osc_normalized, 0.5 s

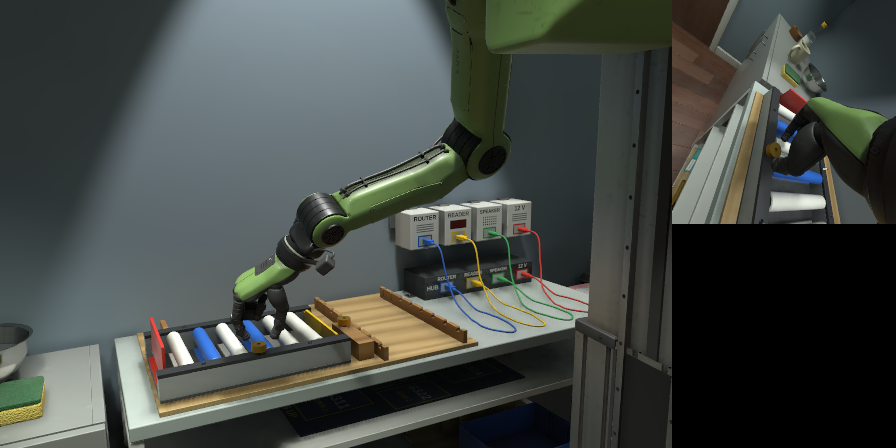R 346 -390 96, -2 -25 -97, 99 -15 2, 18, tips 15 23 125, 15 70 125, 7 43 75, -10 41 66. Base. Camera 439 504 437, -24 -95 -18, -97 25 -3

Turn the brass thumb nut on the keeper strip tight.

[-0.004, 0.004, 0.019, -0.175, 0.040, 0.303, 0.61, 0.000, 0.000, 0.000, 0.000, 0.000, 0.000, 0.000, 0.000, 0.000, 0.000, 0.000, 0.000, 0.000, 0.000, 0.000]
